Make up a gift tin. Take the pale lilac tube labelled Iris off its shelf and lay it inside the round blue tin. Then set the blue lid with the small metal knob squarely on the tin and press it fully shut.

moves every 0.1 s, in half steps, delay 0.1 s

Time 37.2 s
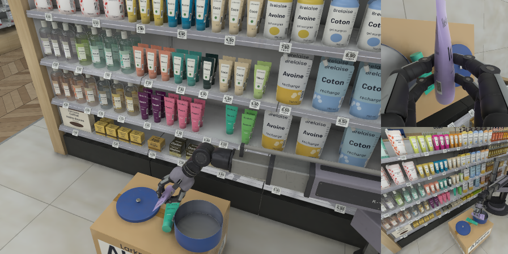C533 R476722455446584499422451539014t518486646i518516646m482519646r482481646e532670448

R599538489508490442500
R599528491506492442500
R585516496506496450500
R564506497505498462500
R534500499501498480500
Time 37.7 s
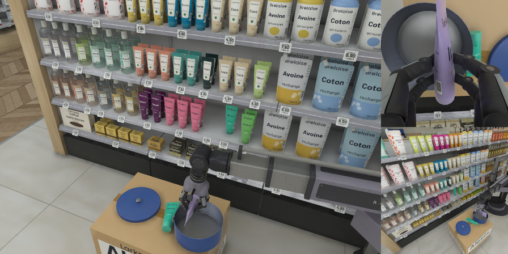C533 R502732453492600502405492530014t518486646i518516646m482520646r482481646e530670444

R512500499501500492500
R500500500500500498500
hold
R498500500t500523489i500466480m500464482
R498508500e498510500
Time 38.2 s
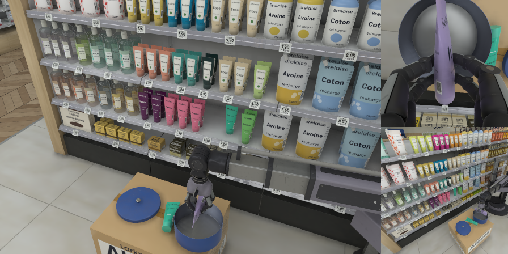C533 R506732453501600503404500530014t518486646i518516646m482520646r482481646e529670444

R500522500e500524500
R500538500e500538500
R500552500e500544500
R500558500e500548500
R500558500e500548500
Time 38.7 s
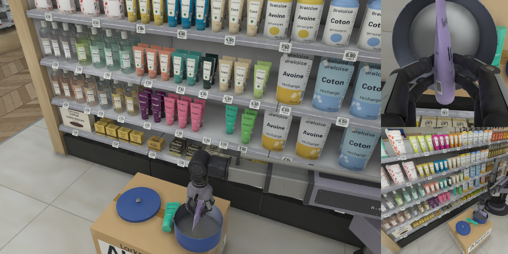C533 R506738453501600503404500530014t518486646i518516646m482520647r482481646e529677444

R500558500e500546500
R500558500e500546500
R500558500e500546500
R500558500e500546500
R500554500e500546500
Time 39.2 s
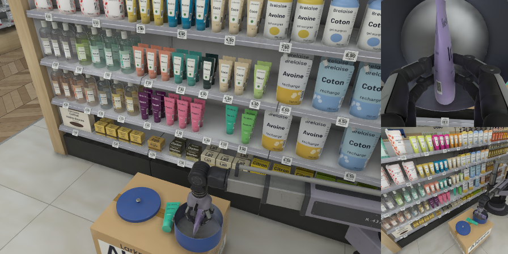C533 R506751453501600503404500530014t518486646i518516646m482520647r482481646e529690444

R500544500e498546500
R500524500e498526500
Re500508500
R500498500
hold
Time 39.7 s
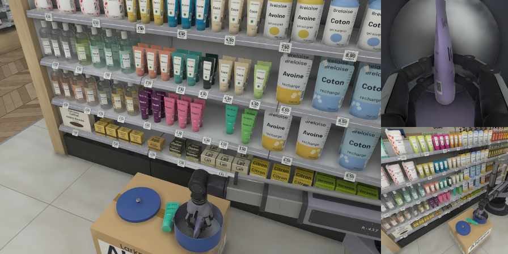C533 R506759453501600503404500530014t518486646i518516646m482520647r482481646e529698444

hold
R500502500t500516493i500476488m500476490r500524490
Rt500504499i500494498m500494499r500506499
Rt500499500i500501500m500501500r500499500
Rt500499500i500501500m500501500r500499500
Rt500498499i500501499m500501499r500499499
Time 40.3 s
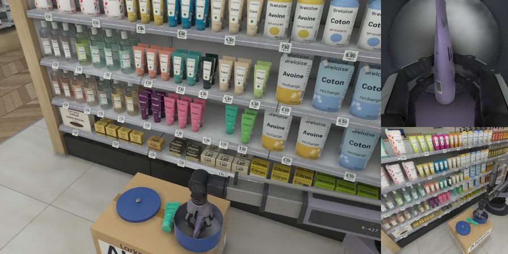C533 R506759453501600503404500530017t518485647i518518646m482521647r482480647e529698444

Rt500498499i500501499m500501499r500498499
Rt500492500i500506500m500506500r500494500
Rt500486501i500512501m500511500r500487500
Rt500483500i500516501m500515500r500484500
Rt500487500i500513500m500511500r500487500
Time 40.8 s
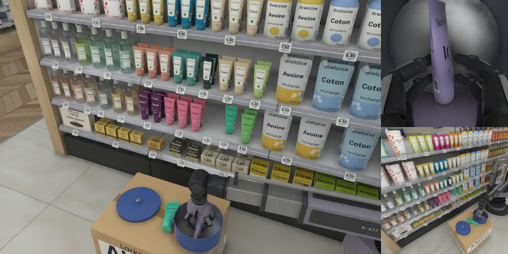C533 R506759453501600503404500530032t518476647i518524646m482527647r482472647e529698444

Ri500508500m500505500
Rr500498500
Rr500501500
Rr500503500
hold
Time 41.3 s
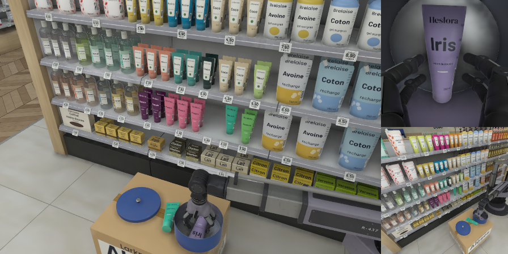C533 R506759453501600503404500530058t518463647i518537647m482537647r482460647e529698444

hold
R500498500
R500488500e500488500
R500472500e500472500
R500456500e500460500
R500444500e500454500
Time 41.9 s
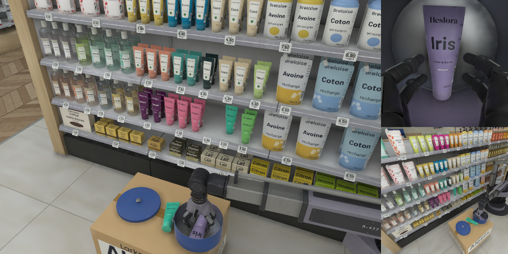C533 R506757453501600503404500530058t518463647i518537647m482537647r482463647e529695444

R500440500e500452500
R500440500e500454500
R500440500e500454500
R500442500e500454500
R500450500e500454500
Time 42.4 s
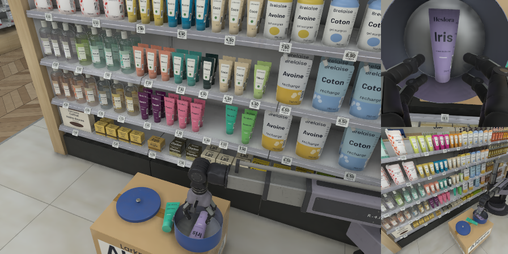C533 R506744453501600504404500530058t518463647i518537647m482537647r482463647e529683444

R500466500e500466500
hold
R500500500
hold
hold
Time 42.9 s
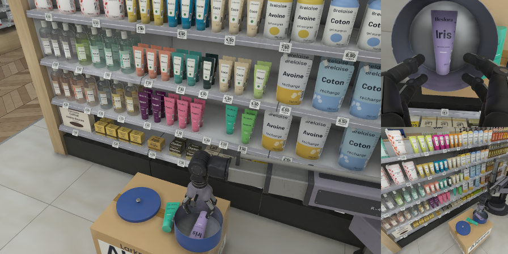C533 R506738453501600503404500530058t518463647i518537647m482537647r482463647e529676444

hold
R480500505492512503500t500506500i500494500m500494500r500506500
R455498509483524511500t500511500i500489500m500489500r500511500
R428496519477532516500t500512500i500488500m500488500r500512500
R412492526474538522500t500503499i500495499m500495499r500505499
